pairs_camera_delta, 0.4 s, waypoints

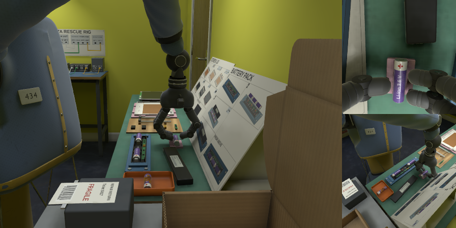R 18 83 993, -2 96 27, -100 0 -7, 21, tips 0 -22 159, 15 21 160, -15 21 160. Camera 359, 2 -97 -25

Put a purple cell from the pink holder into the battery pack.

position x=-1 y=+7 z=+2 rotation rx=+0.1 ry=+0.0 rz=+0.0 grip=-13 thumb thumb_x=+0 thumb_y=+7 thumb_z=+0 index index_x=+0 index_y=-8 index_z=+0 middle middle_x=+0 middle_y=-8 middle_z=+0
